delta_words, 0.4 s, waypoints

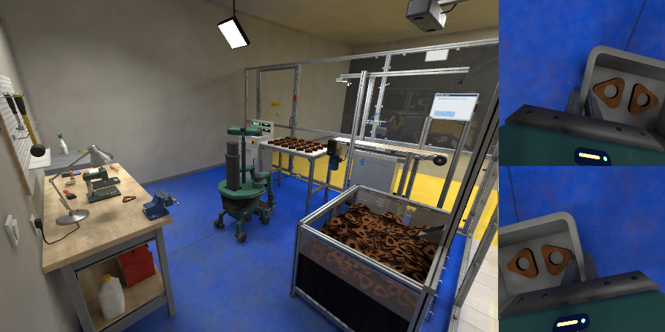R 310 1558 2590, 11 98 14, 76 1 -65, 13. L 93 1559 2776, 12 98 13, 76 -1 -65, 13. Base. Camera 1647, 0 33 94, 100 0 0

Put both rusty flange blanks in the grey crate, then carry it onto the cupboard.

R right 1 up 8 near 1 tipnear 1 tipright 1 close 13 L left 1 up 8 tipleft 1 close 13 B500500500
